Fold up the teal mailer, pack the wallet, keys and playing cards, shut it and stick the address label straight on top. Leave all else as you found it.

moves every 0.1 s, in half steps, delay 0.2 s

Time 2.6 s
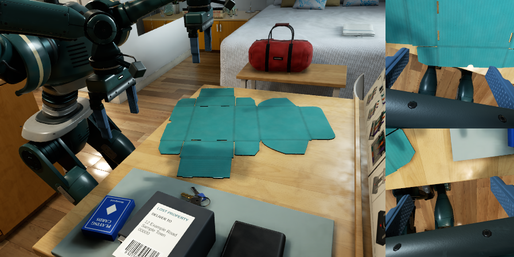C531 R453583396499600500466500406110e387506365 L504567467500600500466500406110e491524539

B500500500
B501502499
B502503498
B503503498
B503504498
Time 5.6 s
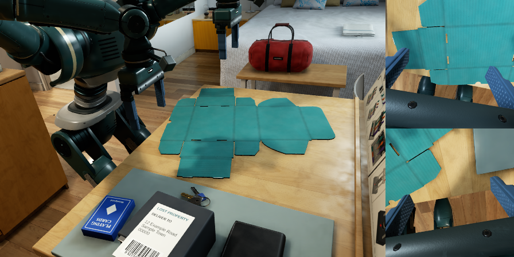C531 R468583403499600500459500409110e401506377 L525566469500600500459500409110e518524542

B503503499
hold
B501502499
hold
hold
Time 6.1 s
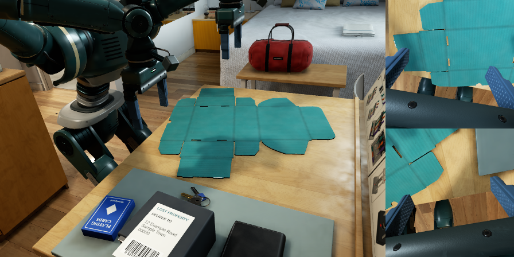C531 R469583403499600500458500409110e402506378 L526566469500600500459500409110e520524543

hold
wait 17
R499498497
R495498491500502500500
R494496484499506497500
R492494479499508497500e479498501
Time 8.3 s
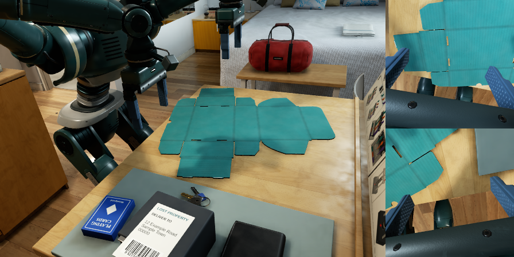C531 R469583403499600500458500409110e402506379 L526566469500600500458500409110e520524543

R489490472499508497500e474496503
R486490469497510496500e469500501
R481490465497512496500e463504498
R479490461499514497500e459508498
R478490458500516496500e456512499
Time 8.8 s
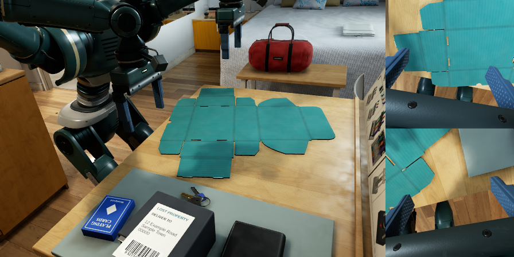C531 R466581396502600499451500413110e395506378 L526566469500600500458500409110e520524543

R475492459501516494500e452514499
R471494459503516495500e449518500
R469496463504516495500e450524498
R470500466505516494500e450530498
R471504468505514494500e453534497
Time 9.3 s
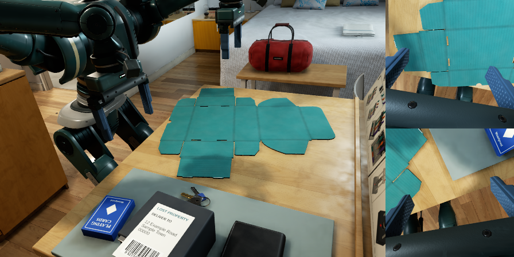C531 R460578386506600499440503420110e383510378 L526566469500600500458500409110e520524543

R473510474508512493500e455540496
R476514480510512494500e460544496
R480518486512510494500e465550494
R486520493512506494500e472554493
R494522499514504493500e480558491
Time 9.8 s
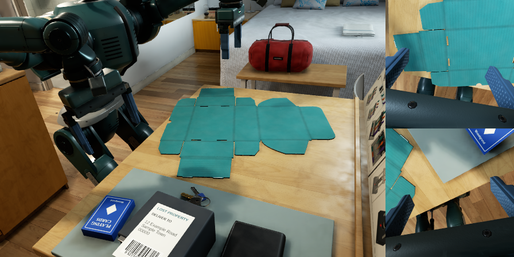C531 R452580379513599506430513429110e370521377 L526566469500600500458500409110e520524543

R499526506514500493500e487560490
R507528514513498495500e497560488
R514526522513494495500e507562486
R521524526512490494500e517558484
R527522528509488495500e526550483
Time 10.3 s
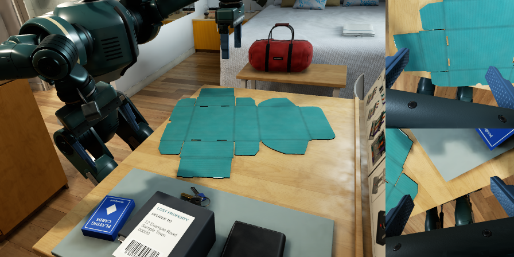C531 R451587380520596519430528434110e365536374 L526566469500600500458500409110e520524543

R530518534508486497500e535544483
R533514538507482499500e542542482
R533512538503480499500e546534482
R536508537500480500500e549520486 Le499500502
R536504537498478499500e553510485
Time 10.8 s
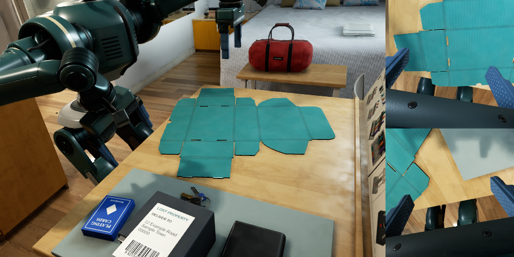C531 R459592389519593530441535427110e373550370 L526566469500600500458500409110e520523543

R534500536496478500500e557504487
R528498533493478501500e552496489
R527496528490480502500e553492492
R526494525489480504500e554486493
R523494522488482503500e549480495
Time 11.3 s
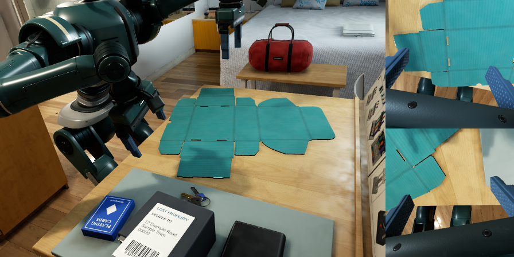C531 R468593398512595529457531415110e387553367 L526566469500600500458500409110e520524543

R519492516485482504500e543476498 Le500500500
R515492511485484504500e541474502
R514492509485486504500e535470501
R511492505485488504500e534470503
R510490502486490502500e527470504
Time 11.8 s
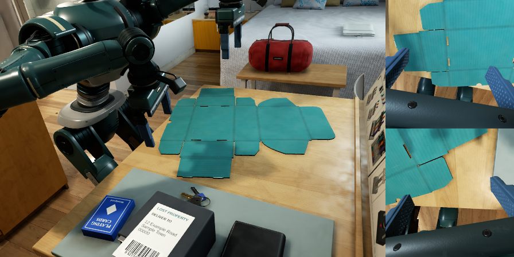C531 R473591403505598518471518406110e400547366 L526566469500600500458500409110e520523543

R509492500486492502500e522474504
R507490499488492503500e518474504
R505490498490494502500e514476504
R504494497490496502500e512482503
R502496496493496501500
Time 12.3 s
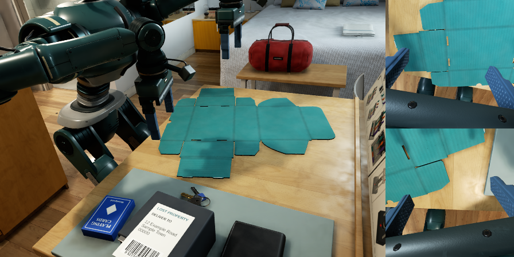C531 R475589403501600506478506403110e407539367 L526566469500600500458500409110e520523543

R502496496495498502500
hold
hold
hold
R500500500500500500484 L479516517501496503484
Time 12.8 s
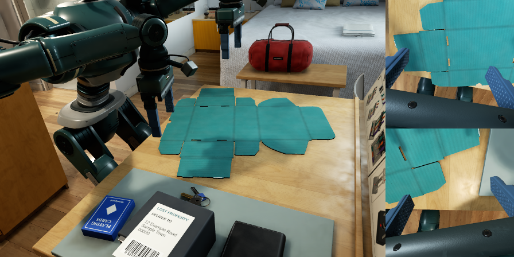C531 R476588402500600500481500402110e410537367 L526566469500600500458500409110e520523543

R500502500500500500468 L460530534501492503467
L453536544500490504500
R499502502500500500466 L452536541502490505465
R500502500 L452536541502490505500
R500504500500500500468 L452536541502492505466
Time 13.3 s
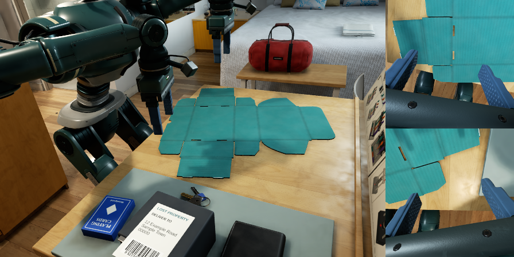C531 R476588402500600500481500402082e410537367 L518573476497600500464499407083e521526549

R500506500 L452536541502492505500
R500508500500500500470 L452536541502490505468
R500510500 L453540539502490505500
R500514500498500499471 L452546541502492505470e497514530
R500526500 L452556541502492505500
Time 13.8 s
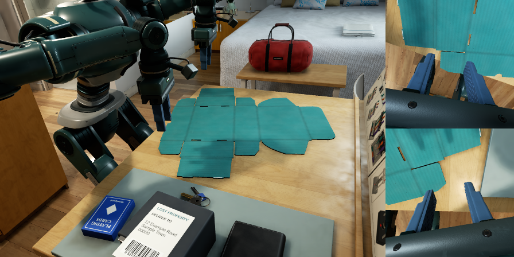C531 R476589402500600500481500402037e410537367 L505583487493600501472499404038e522530559

R500542500501500498476e498508499 L453568539502490505475
R503566499 L456584537502492505500
R503578499 L463588531501494503500
R500554500 L478558518501496503500
hold
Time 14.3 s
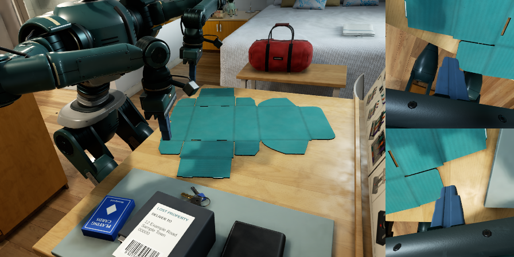C531 R476601402500600500481500402000e410540367 L492601498489599502480500402000e521538567

hold
hold
R500500500 L500500500
hold
R497510501 L497506496
R493526501 L494518493499500497500
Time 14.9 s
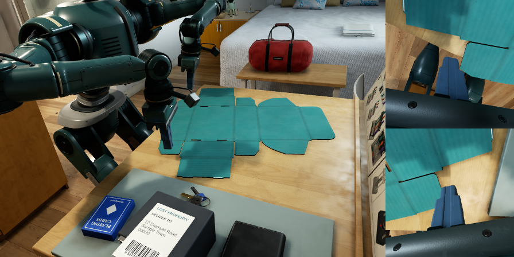C531 R476606402501600500481500402000e410542367 L491606499488599502481500402000e522542568

R493534501 L494526493
R495530502 L495526496
R499526502 L498526499
R500524500 L500526500
R500520500 L500518500
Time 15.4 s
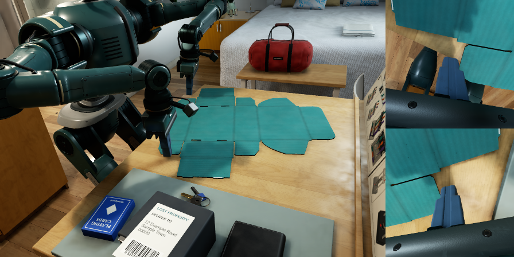C531 R475613403501600500481500402000e410545367 L489612498489599502481500402000e522544565

R500510500 L500510500
L500510500500500500500
hold
hold
R500506509 L500506491501500498500
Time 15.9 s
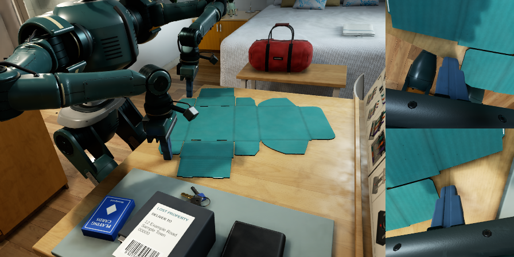C531 R475615403501600500481500402000e410546367 L489613498491600502481500402000e523546565

R500502518 L501504485500500496500e505492480
R494502531502502501500 L519502493496504494500
R489502537502508501500 L540502510496510494500
R488502543502514501500 L555502519497514492500
R490502549503518499500e520496505 L556502522498518490500
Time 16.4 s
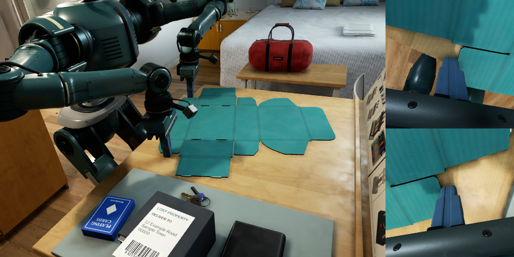C531 R474615406501600499480499402000e412546367 L490614497493600502480500402000e523544564

R492502549503520499500e521492503 L555502519497520492500
R493504548503520499500 L556502518498520495500
R495504548503520499500 L555502515497520496500
R496504547504518500500 L552500516498518499500
R497506530 L536502513498512499500
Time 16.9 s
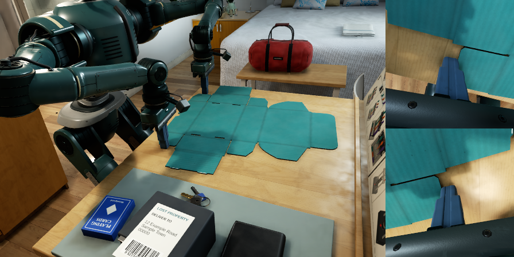C531 R471615417501600498463499407000e416545368 L506614503500600501463500407000e520544574

R498508508 L515504510
L506506507
R497508501502502501500
hold
hold
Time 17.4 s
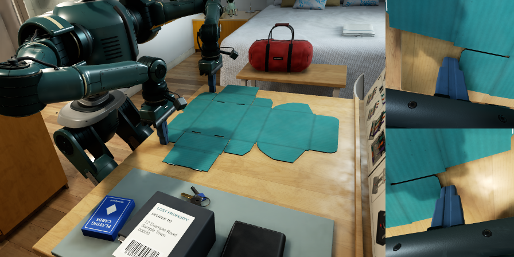C531 R471615421501600500457500410000e419545369 L512614505500600499456499410000e518544579

R498484495501498503500
R507464494501498503520
R544460514
R580472540500500500540
R599486552500500500533
